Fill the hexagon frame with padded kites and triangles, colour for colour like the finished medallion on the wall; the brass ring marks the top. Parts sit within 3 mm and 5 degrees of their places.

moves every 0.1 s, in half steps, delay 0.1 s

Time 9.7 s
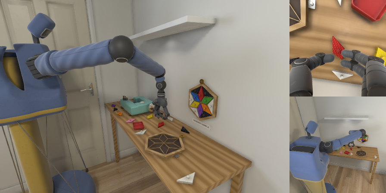C516 R525620515500600500443500582016t500479659i515519660m485519660e469491431

R500530502500498502500
R500530502
R498528502
R498520502500500498500
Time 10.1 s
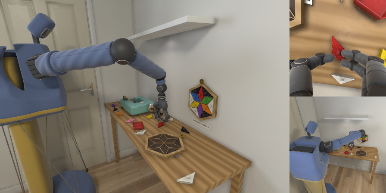C516 R526626515499600500443499582016t500479659i515519660m485519660e470495433

R496514502
R496508502e503502510
Re503502510
R498498502
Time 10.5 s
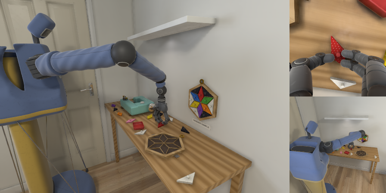C516 R526629515500600500443500582016t500479659i515519660m485519660e471495434

R498498500
hold
Rt500504500i500496500m500496500
Rt500505500i500495500m500495500
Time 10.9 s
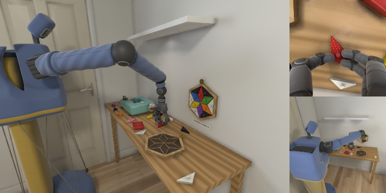C516 R526629515500600500443500582016t500480659i515519660m485519660e471495434

Rt500505500
Rt500504500i500495500m500495500
Rt500503500i500495500m500495500
Rt500503500i500499500m500495500
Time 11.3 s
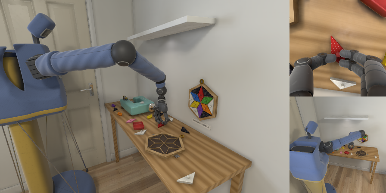C516 R526629515500600500443500582005t500485659i515513660m485513660e471495434

Rt500499500m500495500
Rt500501499i500498499m500500499
Rt500502498i500496498m500500499
hold
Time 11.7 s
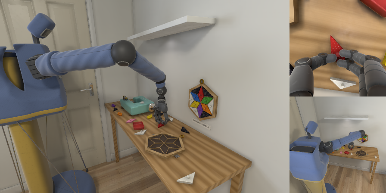C516 R526629515500600500443500582003t500486659i515513660m485509659e471495434

Rt500503498
R498490500m500499500
R498480498500498500500
R498460496500494500500
R497444490500488498500t500502499m500501500
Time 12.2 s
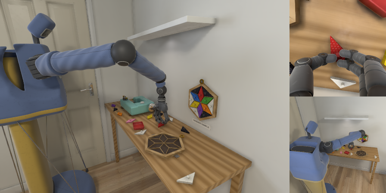C516 R526627515500600500442500581002t500486658i515513661m485508659e470494432

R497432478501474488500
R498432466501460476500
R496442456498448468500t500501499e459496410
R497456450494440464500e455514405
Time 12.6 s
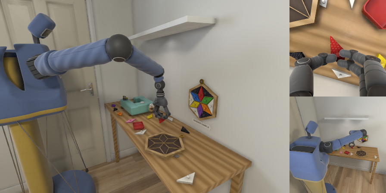C516 R526614509511599502426507567003t500486658i515513661m485509659e463489418

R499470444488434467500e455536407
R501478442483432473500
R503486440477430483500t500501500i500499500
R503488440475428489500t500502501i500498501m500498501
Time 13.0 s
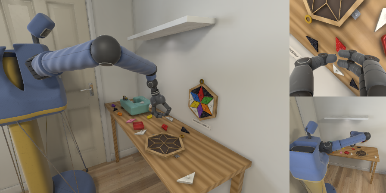C516 R527609497531595503407530524001t500487658i515510659m485509659e454494401

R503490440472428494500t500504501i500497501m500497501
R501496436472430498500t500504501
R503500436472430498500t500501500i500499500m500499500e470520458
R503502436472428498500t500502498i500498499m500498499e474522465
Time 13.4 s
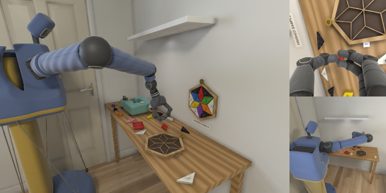C516 R528608484533594501410532469000t500491659i515507660m485507660e448496392

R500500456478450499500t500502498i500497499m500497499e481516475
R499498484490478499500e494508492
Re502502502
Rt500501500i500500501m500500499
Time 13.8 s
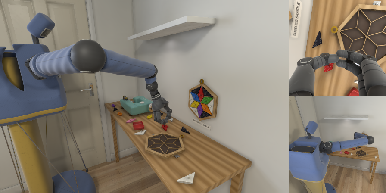C516 R529608477534594500424527441000t500491657i515505659m485505660e445498389

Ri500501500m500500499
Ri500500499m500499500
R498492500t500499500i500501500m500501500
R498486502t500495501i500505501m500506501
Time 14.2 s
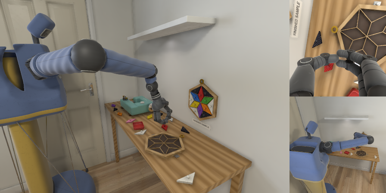C516 R529608477534594499424527441000t500491658i515506659m485506660e445498389

R497484510502508502500t500490502i500511501m500511501
R497488520508520504500t500490501i500511501m500512501
R500502534514536507500i500508500m500508500
R504520544518552509500
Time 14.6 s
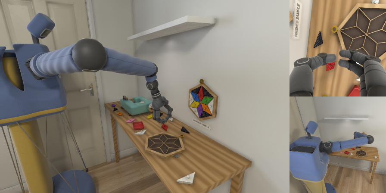C516 R529607479532595500418527450012t500482659i515516660m485516660e448497392

R503532554519564511500
R505532562519572513500e548502569
R503526564517574517500e548500573
R503520564515576519500e548506577
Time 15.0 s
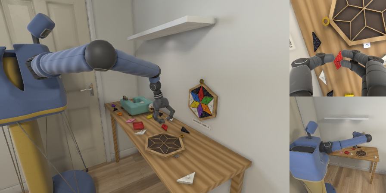C516 R531613491523597500403523497016t500480659i515519660m485519660e457497405

R503518558513570523500e546512579
R505520548507560526500
R504524536503544524500
R501530522501526516500
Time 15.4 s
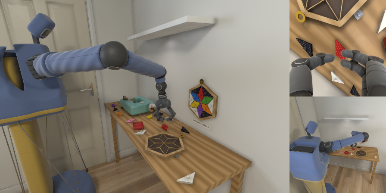C516 R531619502506600500410505543016t500480659i515519660m485519660e466499421

R497522510502512508500
R498508502500504502500
hold
hold
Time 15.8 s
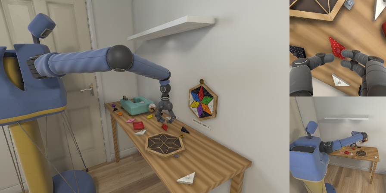C516 R531623504500600500414500551016t500480659i515519660m485519660e467501424

hold
R496508502
R494518500
R494524500
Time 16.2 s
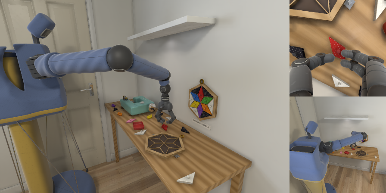C516 R531626504500600500414500551016t500480659i515519660m485519660e467502424

R498518500
R498514502
R498508502
R496502500
